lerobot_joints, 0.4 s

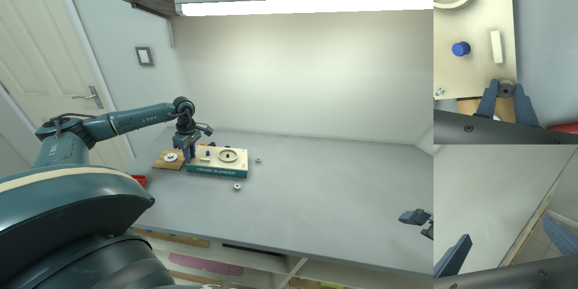R joints 92 52 -86 136 -130 98 -85, 451 -203 153, 69 -18 -70, -26 -96 -1, 110. L joints 71 82 -67 107 -92 94 125, 394 428 71, 0 0 -100, -98 -19 0, 24. Torso joints 336. Base. Head 39 34. Camera 99 55 443, 65 52 -56, 62 -78 0
{"right_j1.pos": 92.2, "right_j2.pos": 52.2, "right_j3.pos": -85.7, "right_j4.pos": 135.8, "right_j5.pos": -130.0, "right_j6.pos": 98.2, "right_j7.pos": -85.4, "right_grip.pos": 100, "left_j1.pos": 70.7, "left_j2.pos": 81.7, "left_j3.pos": -67.4, "left_j4.pos": 106.5, "left_j5.pos": -91.6, "left_j6.pos": 93.9, "left_j7.pos": 125.4, "left_grip.pos": 22, "t1.pos": 336.4, "forward.pos": 0.0, "left.pos": 0.0, "turn_left.pos": 0.0, "pan.pos": 38.6, "tilt.pos": 33.7}

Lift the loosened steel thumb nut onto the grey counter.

{"right_j1.pos": 92.2, "right_j2.pos": 52.2, "right_j3.pos": -85.7, "right_j4.pos": 135.9, "right_j5.pos": -130.0, "right_j6.pos": 98.2, "right_j7.pos": -85.3, "right_grip.pos": 100, "left_j1.pos": 69.9, "left_j2.pos": 81.6, "left_j3.pos": -66.0, "left_j4.pos": 106.5, "left_j5.pos": -91.7, "left_j6.pos": 94.5, "left_j7.pos": 161.4, "left_grip.pos": 0, "t1.pos": 336.4, "forward.pos": -0.2, "left.pos": 0.0, "turn_left.pos": 0.0, "pan.pos": 38.4, "tilt.pos": 33.7}
